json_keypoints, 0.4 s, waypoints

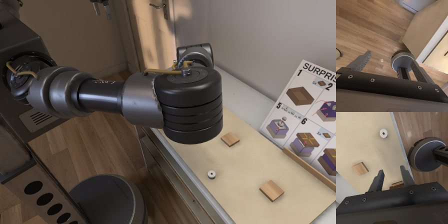R 388 -455 121, 0 1 -100, -94 34 0, 45. L 564 386 296, 0 0 -100, 0 -100 0, 110. Camera 27 -799 693, 44 59 -67, 74 -66 -10
{"right": {"points": [387.9, -455.9, 240.7, 418.0, -466.4, 120.6, 357.0, -444.1, 120.9]}, "left": {"points": [564.4, 386.6, 416.3, 564.4, 321.5, 296.3, 564.3, 451.5, 296.2]}}

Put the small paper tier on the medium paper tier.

{"right": {"points": [361.1, -540.5, 222.3, 390.7, -554.1, 102.3, 331.9, -526.6, 102.2]}, "left": {"points": [564.4, 386.3, 416.4, 564.4, 321.3, 296.4, 564.4, 451.3, 296.4]}}
